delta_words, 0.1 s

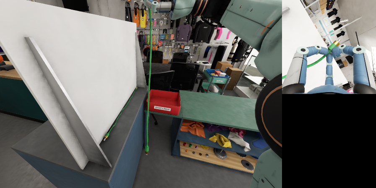R 10 -93 425, -97 -14 18, 23 -55 81, 9, tips 0 -11 133, 14 8 130, -8 6 133. Base. Head -17 32. Camera 562, 0 53 85, 100 0 0

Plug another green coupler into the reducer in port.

R right 14 up 5 near 12 tipnear 2 cw 3 tipleft 2 close 9t500504498i500499500m505496497 B500500500
